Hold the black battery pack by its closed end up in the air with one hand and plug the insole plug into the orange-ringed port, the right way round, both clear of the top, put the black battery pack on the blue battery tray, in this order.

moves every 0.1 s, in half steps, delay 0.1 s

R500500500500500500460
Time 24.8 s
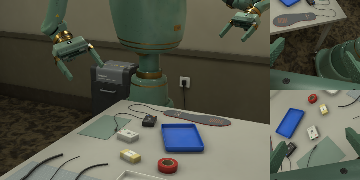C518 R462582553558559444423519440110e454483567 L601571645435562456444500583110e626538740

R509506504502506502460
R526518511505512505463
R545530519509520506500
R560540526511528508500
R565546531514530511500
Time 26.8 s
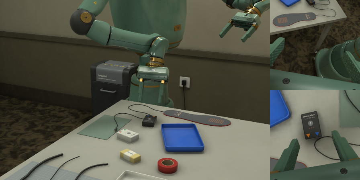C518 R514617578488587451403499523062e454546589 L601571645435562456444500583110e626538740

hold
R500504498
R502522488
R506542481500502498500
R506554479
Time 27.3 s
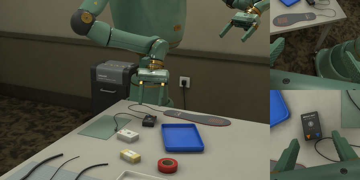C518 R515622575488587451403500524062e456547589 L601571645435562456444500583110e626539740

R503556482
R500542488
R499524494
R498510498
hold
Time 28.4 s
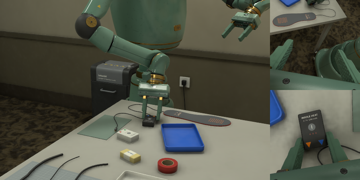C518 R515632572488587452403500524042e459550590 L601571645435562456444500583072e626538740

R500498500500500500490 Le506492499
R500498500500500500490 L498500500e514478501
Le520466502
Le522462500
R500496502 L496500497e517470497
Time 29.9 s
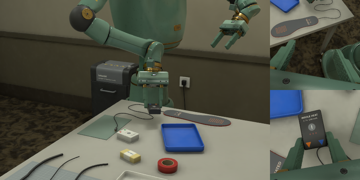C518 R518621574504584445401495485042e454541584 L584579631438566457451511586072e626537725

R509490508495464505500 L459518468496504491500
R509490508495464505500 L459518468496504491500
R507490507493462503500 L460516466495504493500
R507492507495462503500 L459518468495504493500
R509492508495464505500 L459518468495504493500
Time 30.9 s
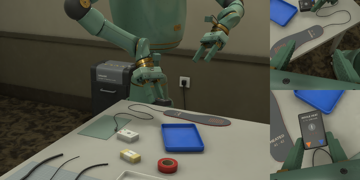C518 R522616578535580451437482425042e452530577 L561590612444571456461524589072e614544704

R506492509495462505500 L459518468496504491500
R506490509495464503500 L459518468496504491500
R506490509495464503500 L457516467495504493500
R506492509495464505500 L459518468495502493500
R508492512495462505500 L459518468495502493500
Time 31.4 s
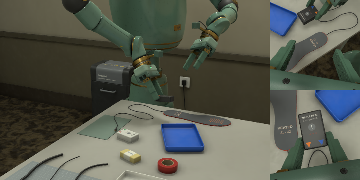C518 R524614581547580461467475409042e451523574 L550595602448573456466530589072e605546694

R508490512495462505500 L461518468495504493500
R506490511495464503500 L467520471
R504492509495464503500 L470522476499502496500
R506492511495464505500 L475522481
R506492511495464505500 L481520484498500498500
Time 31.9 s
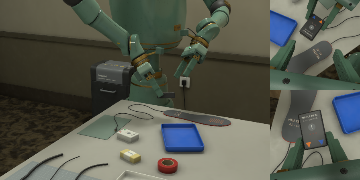C518 R526612583554580473497470405042e451518572 L542600596449574456470533590072e595547686

R506492511495462503500 L484518487
R504492509495464503500 L486518487
R504492509497472504500 L486518487
R502494509497480504500 L488518489
L488518489
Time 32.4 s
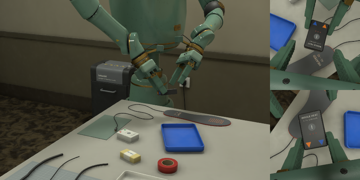C518 R527610586556582486527467410042e451514571 L537605592450574455470534589072e588548682

L488518489
L489514492
L491510494e492496490
Le499494494
hold
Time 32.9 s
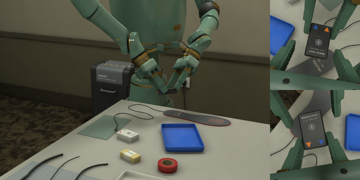C518 R527610586556582487529466410042e451514571 L535610589450574455470534589072e583547680

hold
hold
hold
Le507490493
Le512484488
L500502500500500500486
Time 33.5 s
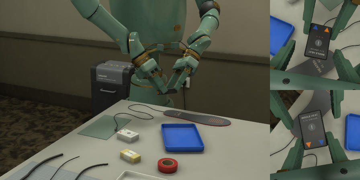C518 R527610586556582487529466410042e451514571 L535609589450574455470534589072e585545679

L498506502
L495510503498502500500
L497506504
hold
hold
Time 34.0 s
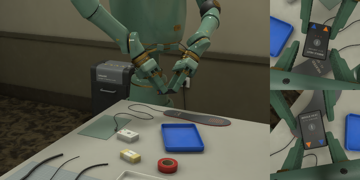C518 R527610586556582487529466410042e451514571 L534611590450574455471535589058e584546679

L500500500500500500492
hold
hold
hold
L500498502500500500460
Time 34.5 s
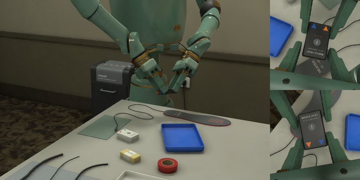C518 R527610586556582487529466410042e451514571 L534611590450574455471535589050e584546679

L500498502500500500460
L500498500500500500490
L500500500500500500490
R500500500500500500522 L500500500500500500490
hold
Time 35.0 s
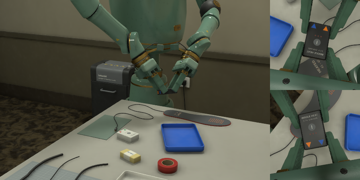C518 R527610586556582487529466410059e451514571 L534611590450574455471535589041e584546679

L500498502
hold
R494494501
R476480499
R454464497
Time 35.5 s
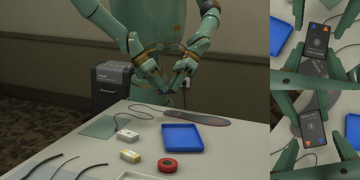C518 R525609586556582487529466410064e449511571 L534611590450574455471535589041e584546679

R432452493500504498500
R427454488502512498500
R446474483503524496500
R469498482503532494500
R481510480505536493500
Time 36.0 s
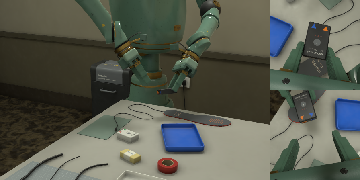C518 R510601583556580480514467406064e446497571 L534611590450574455471535589041e584546679

R484512479505536495464
R484512479503536494500
R483512480503536494500
R483512480503536494500
R483512480503536494500
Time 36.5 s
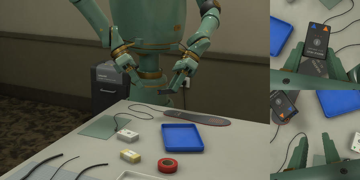C518 R506604577552579466480472406028e446501571 L534611590450574455471535589041e584546679

R481512480505536495500
R481512482505536495500
R483512482503536494500
R483512480503534494500
R483512480503534494500
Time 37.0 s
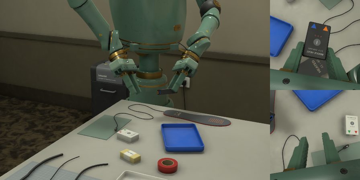C518 R502608572543578454449478417028e446505572 L534611590450574455471535589041e584546679

R481512482505536495500
R481512482505536495500
R483514482503536494500
R483514482503536494500
R481512482505536495500
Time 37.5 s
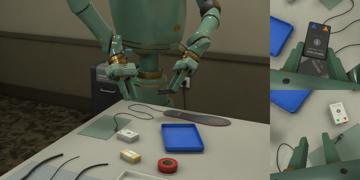C518 R497611566530578445424485437028e447509572 L534611590450574455471535589041e584546679

R481512484505536495500
R481512484505536497500
R481512484503534496500
R483512482503534494500
R483512484505536495500
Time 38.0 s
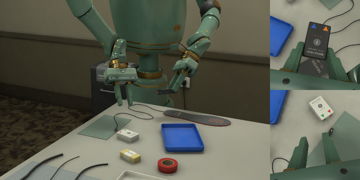C518 R492615562515579441407491465028e448512572 L534611590450574455471535589041e584546679

R483512484505536495500
R481512484503536494500
R480512486503536494500
R482514486505536495500
R484512487505534495500
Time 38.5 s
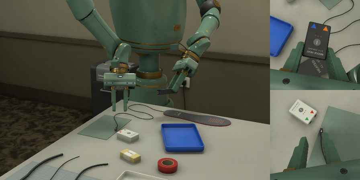C518 R487619557500582442400498497028e449515572 L534611590450574455471535589041e584546679

R484510487503528496500
R489506492503520496500
R494502497502510498500
R498500500
hold
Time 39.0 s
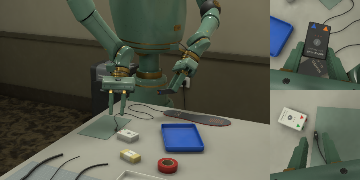C518 R485620555493583445401500513028e449515572 L534611590450574455471535589041e584546679

hold
R499528496500502500500e512522500
R500554490500504500500
R502552488
R499536494
R498516498
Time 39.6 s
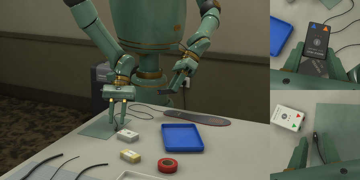C518 R485630553492583445401500515028e452523573 L534611590450574455471535589041e584546679

R500504502
hold
hold
R500504500500500500489
R500506500
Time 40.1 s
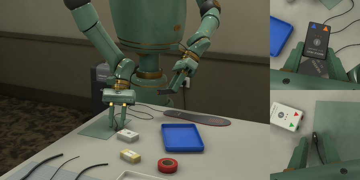C518 R485632553492583445401500514017e453524574 L534611590450574455471535589041e584546679

R500504502
hold
hold
R500500500500500500483
hold
hold
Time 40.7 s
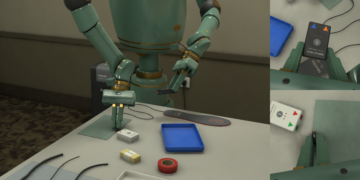C518 R484632553492583445401500514007e453525574 L534611590450574455471535589041e584546679

hold
R500498500
R500488500
R502474502498496500500
R507462507498488502500
R512456511495478503500
R516466513495468505500
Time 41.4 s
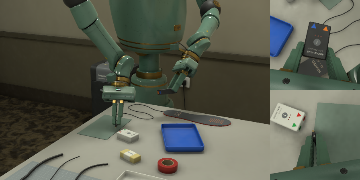C518 R485626554495582443400499509007e451519573 L534611590450574455471535589041e584546679

R517482516493464505500
R517490516493464505500
R519490518495464505500
R519490518495462505500
R519490518493462505500
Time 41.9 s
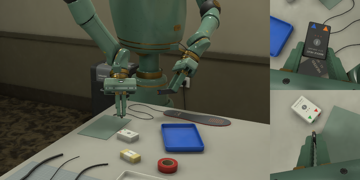C518 R490622558510579440403494476007e450518573 L534611590450574455471535589041e584546679

R517490518493464505500
R517490518495464505500
R519490518495462505500
R519490520495464503500
R519490520493464503500
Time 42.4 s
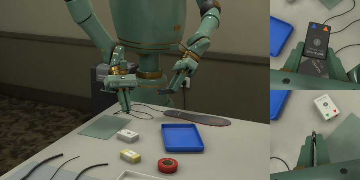C518 R495619563527577441417487445007e448516573 L534611590450574455471535589041e584546679

R519490520493464505500
R517490520495464505500
R517490520495464505500
R519490520495462505500
R519490520495462505500
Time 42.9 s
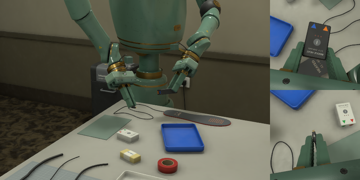C518 R500617568542575449441480422007e448513573 L534611590450574455471535589041e584546679

R518490522495464503500
R518490522493464503500
R516490521493464505500
R516490521495464505500
R516490521495464505500
